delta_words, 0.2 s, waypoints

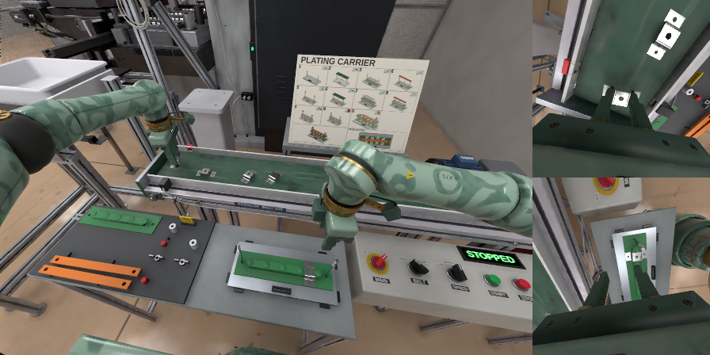R 137 417 220, -1 100 0, -8 0 -100, 45. L -311 433 513, 0 100 0, 8 0 -100, 29. Base. Head 9 46. Camera 1373, 0 72 70, 100 0 0

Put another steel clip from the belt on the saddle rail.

R right 31 up 14 away 53 ccw 6 L right 6 up 33 near 8 tipaway 0 close 10 B500500500
